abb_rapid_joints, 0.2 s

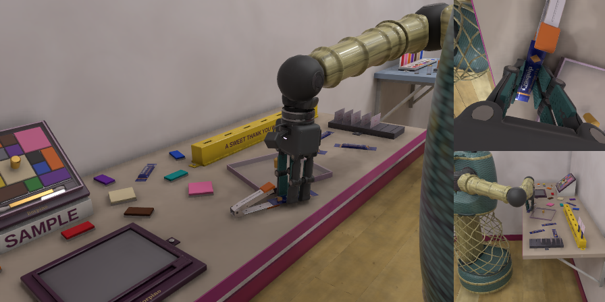R joints 91 20 82 128 -96 -81 16, 461 111 22, 1 5 -100, 100 3 1, 26. Torso joints 563. Base. Camera -159 508 388, 87 -35 -35, -40 -92 -5
MoveAbsJ [90.6,20.1,81.9,127.8,-95.8,-80.6,16.3], vmax, fine, tool0;
g_MoveTo 25.8;
Set_torso [563.5];
Set_base [0.0,0.0,0.0];

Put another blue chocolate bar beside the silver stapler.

MoveAbsJ [90.5,19.6,81.8,127.5,-95.9,-80.5,16.5], vmax, fine, tool0;
g_MoveTo 24.0;
